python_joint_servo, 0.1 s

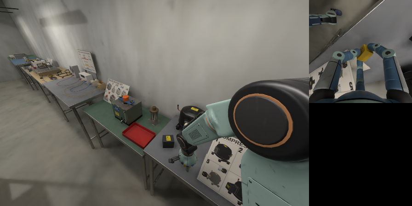R joints -4 16 128 -22 29 43, 362 -16 69, 3 -17 -98, 94 -33 9, 26, tips 0 -8 146, 26 13 150, -23 11 149. Torso joints 278. Base. Camera 61 201 699, 83 -8 -55, -10 -99 0
arm.servo_j([-0.073, 0.272, 2.239, -0.383, 0.512, 0.758])
arm.gripper.move(0.026)
arm.move_thumb(0.000, -0.008, 0.146)
arm.move_index(0.026, 0.013, 0.150)
arm.move_middle(-0.023, 0.011, 0.149)
torso.move(0.278)
base.move(0.000, 0.000, 0.000)

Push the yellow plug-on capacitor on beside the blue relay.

arm.servo_j([-0.054, 0.318, 2.064, -0.272, 0.632, 0.791])
arm.gripper.move(0.012)
arm.move_thumb(0.000, -0.004, 0.144)
arm.move_index(0.012, 0.009, 0.146)
arm.move_middle(-0.009, 0.007, 0.145)
